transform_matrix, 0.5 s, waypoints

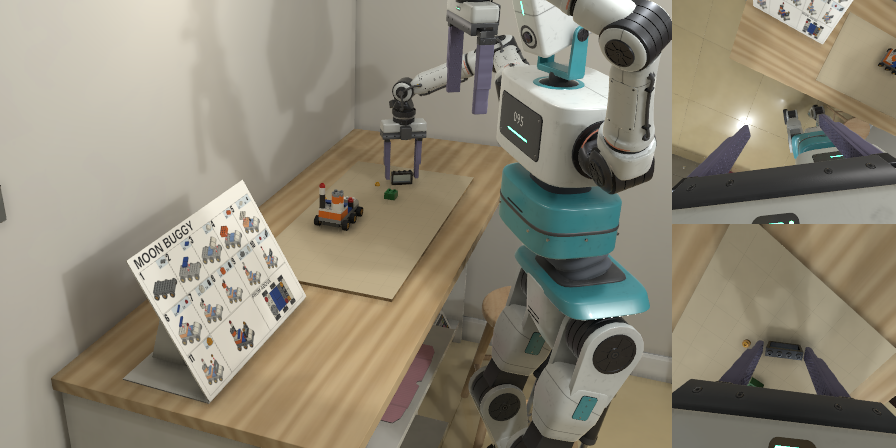R 195 -691 40, 0 1 -100, -100 6 0, 76. L 330 174 530, 0 0 -100, 0 -100 0, 128. Base. Camera 818 1492 923, -17 -89 -42, -98 19 0
right matrix: -0.060 -0.998 -0.001 0.195 -0.998 0.060 0.006 -0.691 -0.006 0.001 -1.000 0.040; gripper: 0.076
left matrix: 1.000 0.000 0.000 0.330 0.000 -1.000 0.000 0.174 0.000 0.000 -1.000 0.530; gripper: 0.128
base: 0.000 0.000 0.000

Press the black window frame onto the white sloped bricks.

right matrix: -0.060 -0.998 -0.001 0.195 -0.998 0.060 0.005 -0.691 -0.005 0.001 -1.000 0.039; gripper: 0.069
left matrix: 1.000 0.001 0.000 0.330 0.001 -1.000 0.000 0.174 0.000 0.000 -1.000 0.530
